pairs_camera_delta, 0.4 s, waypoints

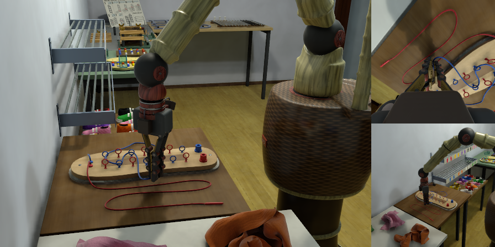R -83 129 1042, 0 93 37, -88 -17 43, 2. Camera 556, 1 -93 -37

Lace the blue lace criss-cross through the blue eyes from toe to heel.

position x=-16 y=-11 z=+24 rotation rx=+0.2 ry=-28.4 rz=-11.0 grip=-2
